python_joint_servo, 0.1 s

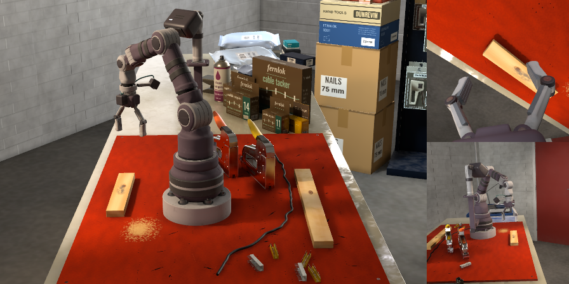R joints 47 25 -3 96 -3 59 -101, 182 -206 146, 0 0 -100, -81 59 0, 75. Camera -55 1622 749, 1 -94 -33, -100 0 -1
arm.servo_j([0.815, 0.441, -0.051, 1.680, -0.044, 1.024, -1.767])
arm.gripper.move(0.075)

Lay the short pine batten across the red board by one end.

arm.servo_j([0.726, 0.569, -0.103, 1.741, -0.080, 0.828, -2.073])
